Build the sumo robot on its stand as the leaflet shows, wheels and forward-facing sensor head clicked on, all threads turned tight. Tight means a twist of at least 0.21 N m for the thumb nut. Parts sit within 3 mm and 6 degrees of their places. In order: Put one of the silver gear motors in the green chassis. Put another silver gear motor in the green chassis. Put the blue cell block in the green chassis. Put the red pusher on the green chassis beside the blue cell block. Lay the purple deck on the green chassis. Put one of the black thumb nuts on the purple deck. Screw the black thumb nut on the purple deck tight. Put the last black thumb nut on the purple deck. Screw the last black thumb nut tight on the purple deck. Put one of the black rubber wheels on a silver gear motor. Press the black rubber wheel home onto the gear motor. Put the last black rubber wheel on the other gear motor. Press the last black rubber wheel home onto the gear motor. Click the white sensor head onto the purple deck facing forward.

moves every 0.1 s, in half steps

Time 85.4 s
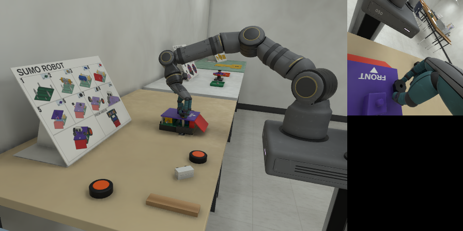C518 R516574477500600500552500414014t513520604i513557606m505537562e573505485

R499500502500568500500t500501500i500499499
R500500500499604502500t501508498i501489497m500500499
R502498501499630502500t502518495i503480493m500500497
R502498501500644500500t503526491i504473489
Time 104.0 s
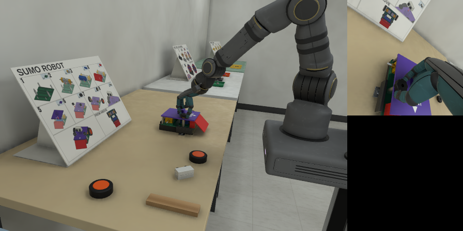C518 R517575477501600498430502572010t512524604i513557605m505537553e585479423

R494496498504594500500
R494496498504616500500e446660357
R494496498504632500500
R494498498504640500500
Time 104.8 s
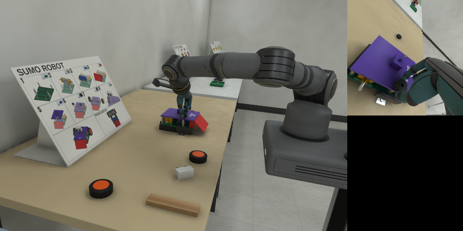C518 R516575477499600499563501578009t510525604i517557605m505537553e564518404

R498498499501594496500t509525491i501474489
R497498501501552496500
hold
hold
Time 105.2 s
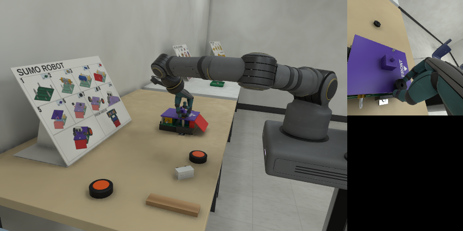C518 R516575477500600500584500554010t515525605i512557605m505537552e557522412

Rt504525490i505475490
Rt503524490i504476490
Rt501512497i502488497
R499496502t500499500i500499500
R499492502498468499500i500501500
R499488502498422499500t501498500i500501500
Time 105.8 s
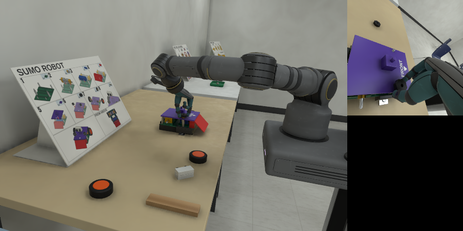C518 R516574477500600500583500556013t514523605i512559605m505537552e558522412

R500484500498380499500t501498500i500501500
R501484498501358498500t500497500i500502500e586440417
R503488499503348499500t499493500i501505500m500499504e592420436
R502494501503346499500i501506500m500500505
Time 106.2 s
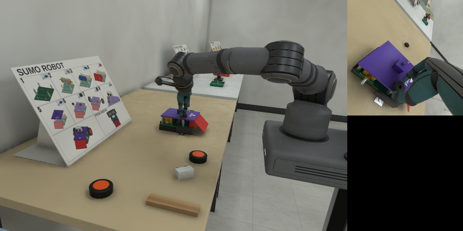C518 R516572477500600498526502597017t515520605i512562605m505537553e569512400

R504496501503352499500t498495500i500502500m500501506
R504500501502360501500i500499500m500500505
R504502501502374501500t499499500m500500504
R501500503504402501500m500499503
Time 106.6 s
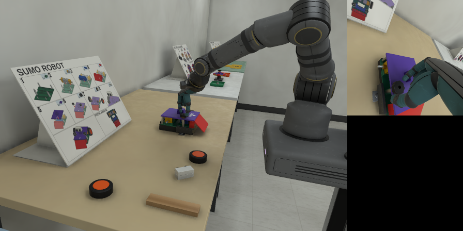C518 R517572477501600498448502586023t513515605i512564606m505537560e582488409

R499496502503428503500m500500502
R497496501501446503500
R497496501499454502500m500500501
R497498501500456500500
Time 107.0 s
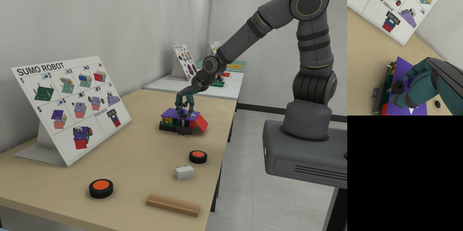C518 R517572477501600500421501561022t513515605i512564606m505537562e588475429

R499498502500458500500
R499496502499458502500
R499494502499458502500
R499492502499460502500
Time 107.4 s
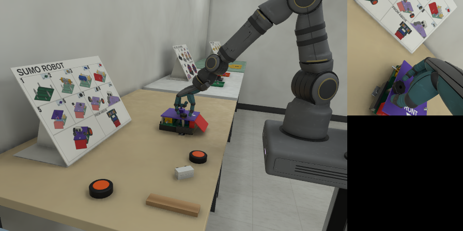C518 R517573477501600500409501540022t513515605i513564606m505537562e593472444

R497494501499460502500
R497496501499460502500e511502538
R497496501499458502500
R497496501499458502500
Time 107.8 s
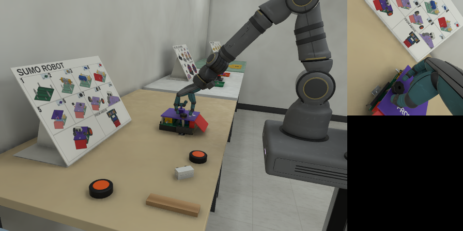C518 R516572477501600500402501519022t513515605i513564606m505537562e595472451

R497498501500458500500
R499500502500440500500
R499500502500408500500
R499500502500376500500
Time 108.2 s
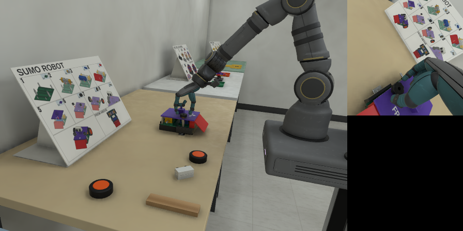C518 R516572477501600500401501486022t513515605i513564606m505537562e594473456

R499500502499358502500
R501500503498350499500
R503500503498348499500
R503502503498348499500
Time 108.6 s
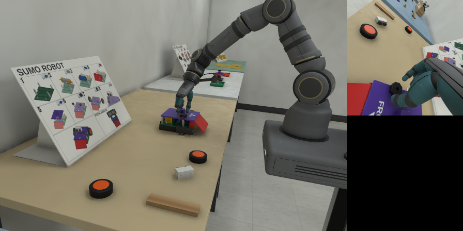C518 R516572477500600501443500418022t513515605i513564606m505537562e584481466

R503506503498348499500
R501510503498348499500
R502516501500348500500
R500514500500376500500
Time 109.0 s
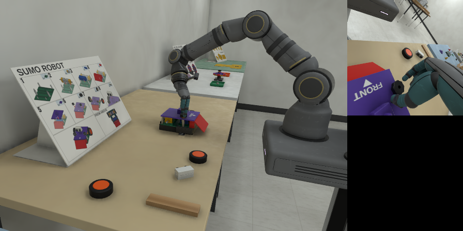C518 R516573477499600500526500403022t513515605i513564606m505537562e571494472

R500510500501422498500
hold
hold
hold
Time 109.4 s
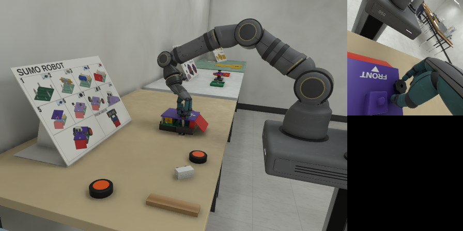C518 R516575477500600500557500418022t513515605i513564606m505537562e566499471

hold
R499498502500498500500t500503500i500496500
R499498502499496502500t500506500i500494500
R500498500499498502500i500494500
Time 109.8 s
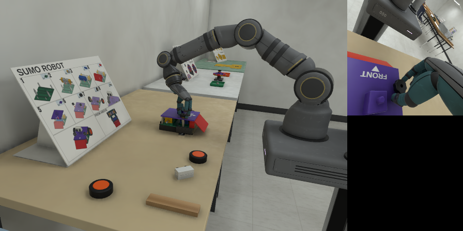C518 R516574477500600500558500418019t513517605i513561606m505537562e566499471

R500500500500506500500t499505500i500494500
R500500500500516500500t499505500i500494500
R501500503500532500500t500505500i500498500
R502500501500568500500t501509498i502489497m500500499
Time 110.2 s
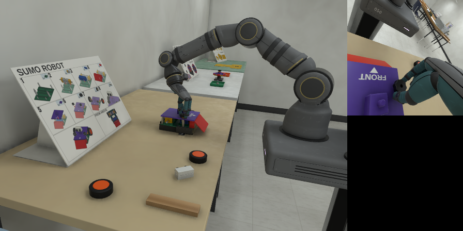C518 R516574477500600500548500413012t512522605i513557606m505537562e567499471

R502500501500604500500t502518494i503480493m500500497
R502498501500632500500t504526489i505473488
R502498501500644500500i504474489m500500497
R500498500500648500500t505528489i505474489m500500497
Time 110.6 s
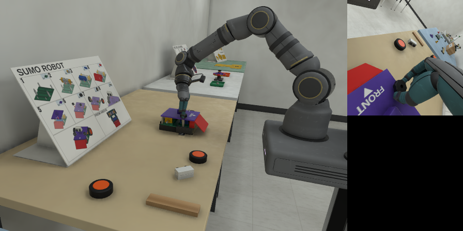C518 R516575477500600501479501402011t512522604i513554605m505537559e576489472

R502498501498648499500
R502498501497648501500m500500497
R502498501499648502500
R503498499500648500500
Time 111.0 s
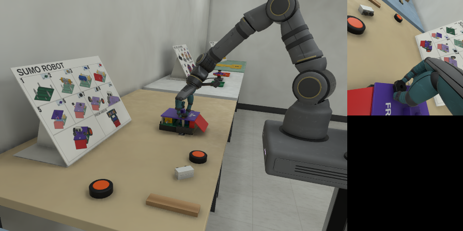C518 R516575477500600500414500450011t512522605i513554605m505537556e588478465

R503498499500644500500t505528489m500500498
R503498497500614500500
R503498497500580500500
R503498497500554500500t506528489m500501498
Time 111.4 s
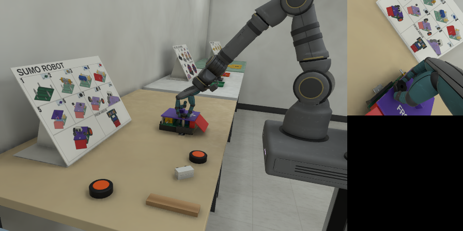C518 R516575477500600500400500510010t511522604i513554605m506537554e594473456

R501498498500542500500
R499500497500538500500
R499500497500536500500
R497500497500536500500
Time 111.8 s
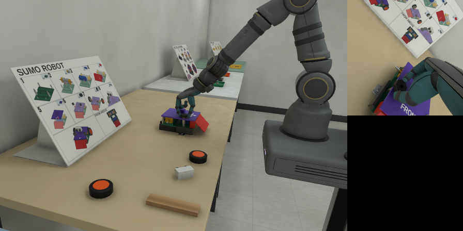C518 R517575477500600500405500532011t512523604i513555605m506538552e594473451

R497500497500536500500
R498500495501538498500
R497500497501540498500e469516405
R497498497503542499500
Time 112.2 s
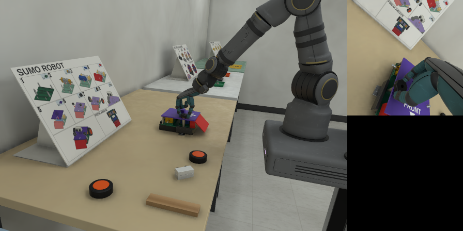C518 R517575477501600499415501552011t512523604i513555605m506538552e590474439

R497498497502542501500
R497498497502542501500e471540393
R495498496502542501500e472546398
R495498496503556499500e467570381
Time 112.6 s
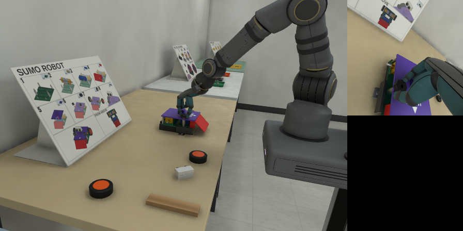C518 R517575477500600499430501572011t512523604i513555605m506538552e585479423

R495498496501586498500e457612356
R495498496503614499500
R495496496503634499500
R493498495504644500500
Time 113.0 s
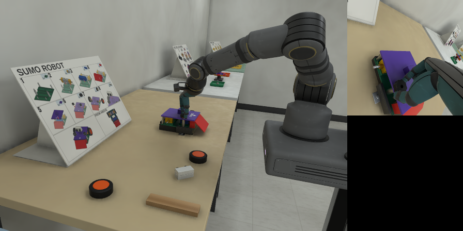C518 R517575477500600498485502599011t512523604i512555605m506538552e577499401

R495498496503648499500
R497500497503648497500
R497500497501648496500
R496498499501632496500
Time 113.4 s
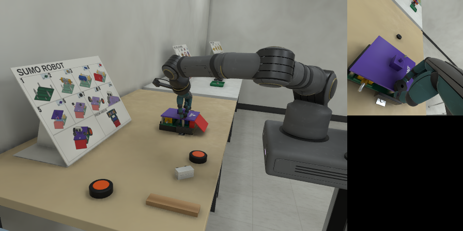C518 R516575477499600500563501577010t511524604i512556605m506538552e564518404

R498498499501588496500
R498498499t507526490
R498498499499516497500
hold
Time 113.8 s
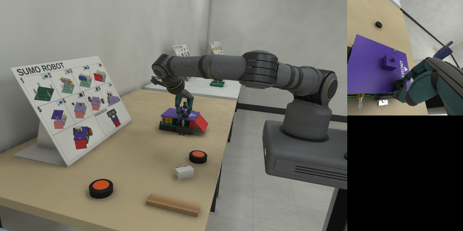C518 R516575477500600500583500556010t513523604i512556605m506538552e558521412

hold
hold
Rt504523492i504477491
R497496501500490500500t502510497i502490497
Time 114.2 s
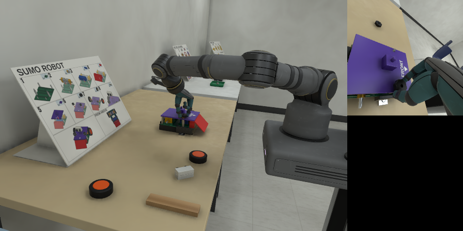C518 R516575477500600500583500556011t513523604i512556605m506538552e558521412

R497490501500450500500t500499500i500501500e525490460
R498486499500404500500e553472430
R498482499500370500500t500498500i500501500e578452416
R501484498501354498500t500498500i500501500e592430425
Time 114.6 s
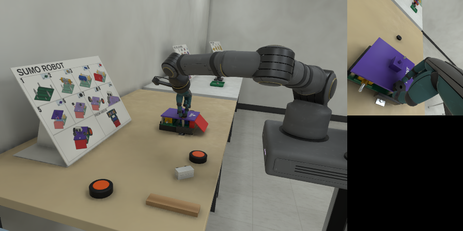C518 R516573477499600499546502589014t514522604i512560606m506538552e564517404

R501488498503348499500t500495500i501502500
R503494499503348499500t500493500i501505499m500499504
R504500500503354499500t499495500i500504499m500498506
R504502501503364499500i500502500m500499506
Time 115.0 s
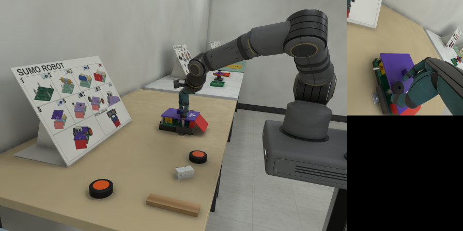C518 R516572477501600498464502593021t513516604i513563605m506536557e578498402

R502502501504386501500m500500505
R499498502503416503500m500501504
R497496501503440503500
R497496501501454503500m500500502
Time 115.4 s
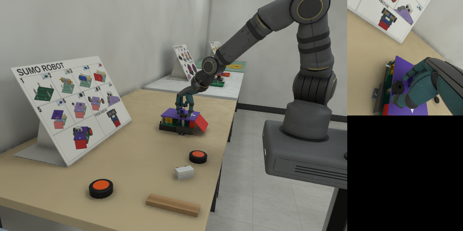C518 R516572477501600500425500566022t513515604i513564606m506537561e587478423

R497496501500460500500
R499498502500462500500
R499498502500462500500
R499498502499462502500
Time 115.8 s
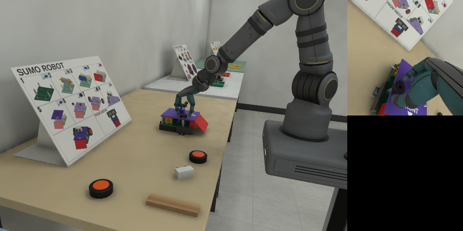C518 R516573477501600500412501548022t513515604i513564606m506536562e591473437

R499494502499462502500
R499494502499462502500
R497494501500462500500
R497494501500464500500
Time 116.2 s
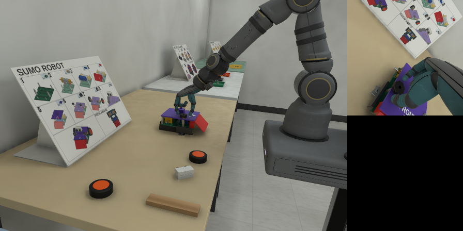C518 R516572477501600501404500528022t513515604i513564606m506536562e595472449

R497496501499464502500
R497496501499462502500
R499498502499462502500e502504524
R499498502500462500500
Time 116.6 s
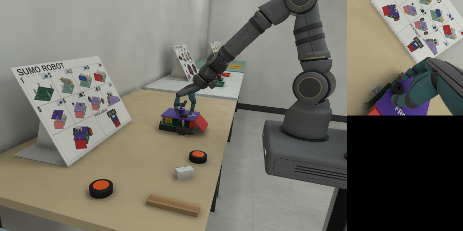C518 R516572477500600501400500508022t513515604i513564606m506536562e596472455

R500500500498444499500
R499500502498410499500
R497500501500378500500
R499500502500358500500
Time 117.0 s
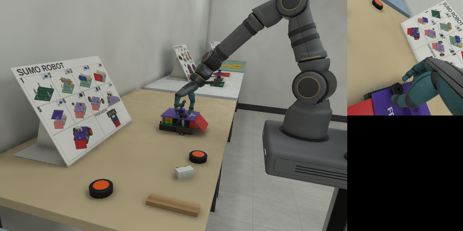C518 R516572477500600501409500458022t513515604i513564606m506536562e593475461

R501500503500350500500
R503500503498348499500
R503502503498348499500
R503506503498350499500
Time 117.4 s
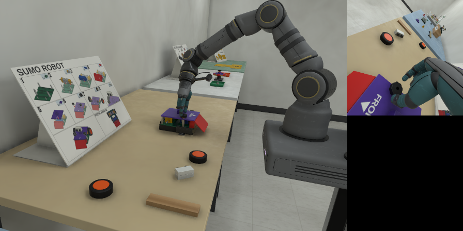C518 R516572477499600500473500404022t513515604i513564606m506536562e583485472

R501510503500350500500
R501516503501350498500
R499514502501376498500
R499510502501422498500
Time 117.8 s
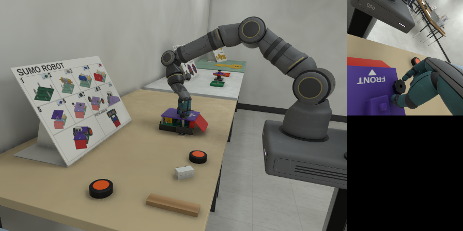C518 R516574477499600500549500413022t513515604i513564606m506536562e570498475

hold
R502500501500488500500
hold
hold
R500498500500496500500t500503500i500496500
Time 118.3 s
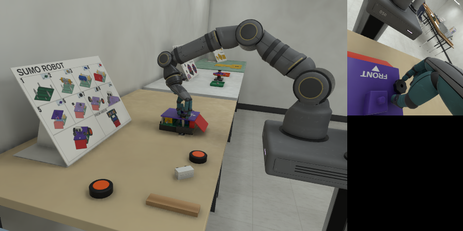C518 R516575477500600500557500418022t513515604i513564606m506536562e568500475

R500498500500494500500t500505500i500494500
Ri500494500
R500500500500502500500t500504500i500493500
R500500500500514500500t500504500i500493500
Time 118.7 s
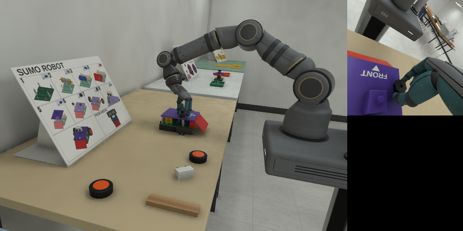C518 R516575477500600500559500419014t513520604i513558606m506536562e568500474

R500500500500532500500t500504500i500498499
R502500501500570500500t500501500i500496499
R500500500500608500500t502513497i503483495m500500499
R502498501500636500500t503526490i505471488m500500497
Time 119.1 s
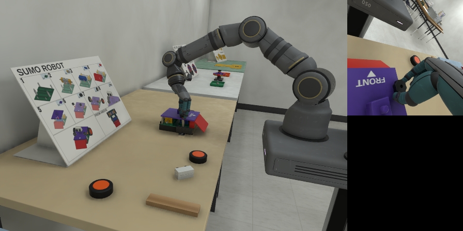C518 R516575477500600500539500408013t512521605i513556606m506536562e572496476

R501498503500648500500t505535484i507465481e575422481
R501498503500654500500i506467482m500500497
R501498503500656500500t506535484i506466482m500500497
R502498501500656500500
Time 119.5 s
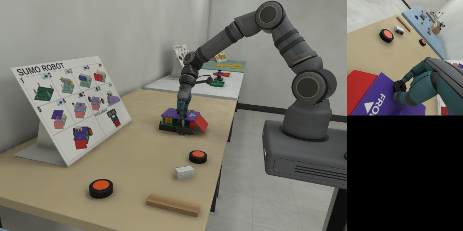C518 R516575477500600501449501414011t511522604i513553605m506537558e584484472

R502498501499656502500t507535483m500500497
R504498500499654502500
R504500500500648500500
R504500500500618500500i506468482m500500498
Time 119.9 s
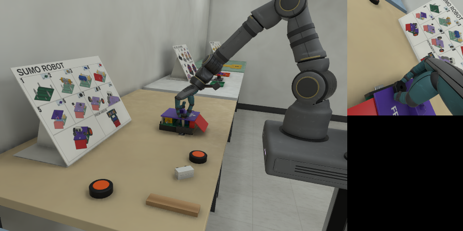C518 R516575477500600500401500483010t510522604i513553606m506537556e593475461

R505498498500582500500
R503500497500554500500
R501500498500542500500m500501498
R499500497500536500500
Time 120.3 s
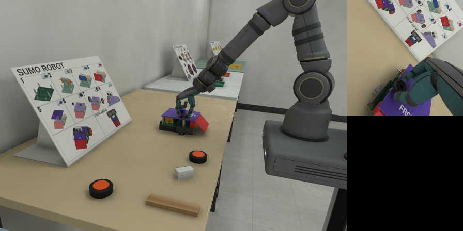C518 R517575477500600500403500524010t511522604i513554606m506537554e594473454

R499500497500536500500
R500500496500536500500
R500500496500536500500t509535484
R500502496501538498500e470512412
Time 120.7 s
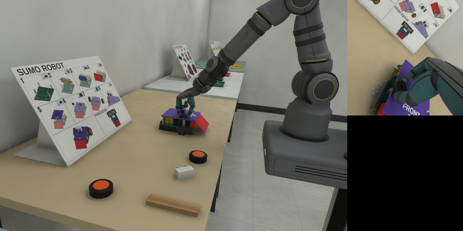C518 R517575477500600500410500543011t511522604i513554606m506538552e591473444

R497502497501544498500
R497500497503552499500
R497498497503556499500e464550367
R496498494502558501500
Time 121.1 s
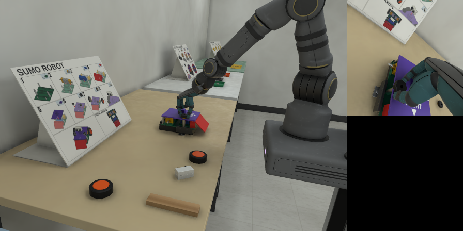C518 R517575477500600499425501566011t512522604i513554606m506538552e586478426

R495498496502570501500e465580374
R495498496503598499500
R495498496503624499500e440656369
R493498495503644499500
